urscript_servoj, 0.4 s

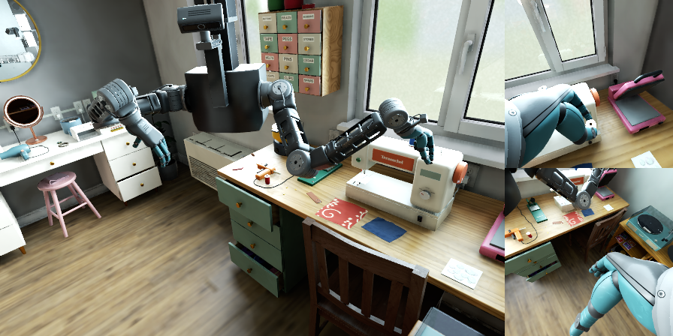R joints 93 32 -70 86 109 -107 -19, 480 -128 1211, -28 -40 -87, 3 90 -43, 96, tips 15 -12 123, 21 106 124, 4 106 125, -13 107 122. L joints 47 14 58 101 -66 -92 61, 288 770 1107, 23 34 -91, 83 -56 0, 6, tips 15 -33 124, 15 -62 125, 7 -45 63, -10 -43 56. Torso joints 395. Base. Camera 1297 443 1616, -85 -24 -47, -22 97 -9
servoj([1.6206, 0.5556, -1.2247, 1.4939, 1.9029, -1.8655, -0.3380]) # right
rq_move(0) # right
set_thumb([0.015, -0.012, 0.123]) # right
set_index([0.021, 0.106, 0.124]) # right
set_middle([0.004, 0.106, 0.125]) # right
set_ring([-0.013, 0.107, 0.122]) # right
servoj([0.8149, 0.2510, 1.0140, 1.7625, -1.1481, -1.6017, 1.0699]) # left
rq_move(240) # left
set_thumb([0.015, -0.033, 0.124]) # left
set_index([0.015, -0.062, 0.125]) # left
set_middle([0.007, -0.045, 0.063]) # left
set_ring([-0.010, -0.043, 0.056]) # left
set_torso([0.395])
set_base([0.000, 0.000, 0.0000])

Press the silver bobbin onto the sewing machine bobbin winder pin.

servoj([0.8145, 0.3793, 1.0929, 1.8113, -1.1283, -1.6340, 0.9497]) # left
rq_move(255) # left
set_thumb([0.017, -0.052, 0.117]) # left
set_index([0.019, -0.043, 0.118]) # left
